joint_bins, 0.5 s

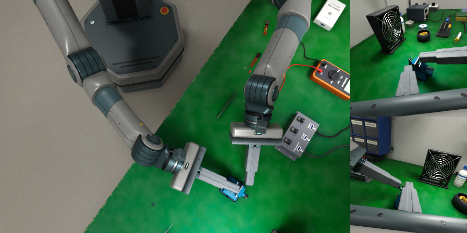R joints 70 -16 -24 40 -120 43 -42, 895 248 74, 53 81 -25, 84 -54 1, 0. L joints 87 47 -82 85 57 -47 -143, 881 300 56, 81 -18 -55, -21 -98 0, 0. Torso joints 461. Camera 863 94 896, -23 4 -97, 18 98 0

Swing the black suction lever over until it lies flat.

128 128 128 128 128 128 128 0 123 126 127 117 132 137 119 0 128
